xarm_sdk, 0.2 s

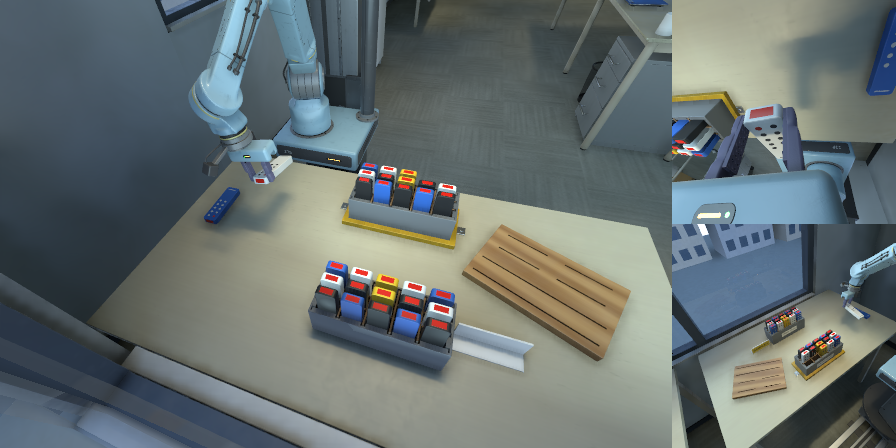R 536 68 161, 1 17 -98, 4 -98 -17, 39. Base. Camera 999 465 624, -61 -26 -75, -33 94 -5
arm.set_servo_cartesian([536.4, 67.8, 161.0, -170.0, -0.9, 1.9])
arm.set_gripper_position(458)
base.move(0.0, 0.0, 0.0)

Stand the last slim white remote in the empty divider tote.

arm.set_servo_cartesian([508.9, 116.2, 200.5, -166.0, -8.4, 4.3])
arm.set_gripper_position(0)
base.move(0.0, 0.1, 0.0)
